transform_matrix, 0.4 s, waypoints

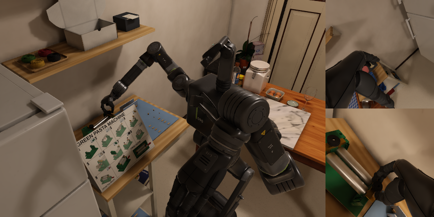R 260 -654 144, -1 0 -100, 55 -84 0, 18, tips 8 29 124, 31 58 125, 12 66 125, -10 41 62, -22 41 56. L 514 322 622, 0 0 -100, -100 0 0, 96, tips 15 12 123, 21 -106 124, 4 -106 125, -13 -107 122, -28 -104 102. Base. Camera 746 514 1090, -50 -62 -61, -77 63 -2
right matrix: 0.836 0.549 -0.012 0.260 0.549 -0.836 -0.002 -0.654 -0.011 -0.005 -1.000 0.144; gripper: 0.018; thumb: 0.008 0.029 0.124; index: 0.031 0.058 0.125; middle: 0.012 0.066 0.125; ring: -0.010 0.041 0.062; little: -0.022 0.041 0.056
left matrix: 0.000 -1.000 -0.002 0.514 -1.000 0.000 0.004 0.322 -0.004 0.002 -1.000 0.622; gripper: 0.096; thumb: 0.015 0.012 0.123; index: 0.021 -0.106 0.124; middle: 0.004 -0.106 0.125; ring: -0.013 -0.107 0.122; little: -0.028 -0.104 0.102
base: 0.000 0.000 0.000

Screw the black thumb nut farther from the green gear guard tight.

right matrix: 0.836 0.549 -0.020 0.260 0.549 -0.836 -0.007 -0.653 -0.021 -0.006 -1.000 0.145; gripper: 0.003; thumb: 0.016 0.040 0.121; index: 0.025 0.055 0.124; middle: 0.010 0.058 0.123; ring: -0.010 0.041 0.061; little: -0.022 0.041 0.055
left matrix: 0.000 -1.000 -0.001 0.514 -1.000 0.000 -0.002 0.322 0.002 0.001 -1.000 0.622
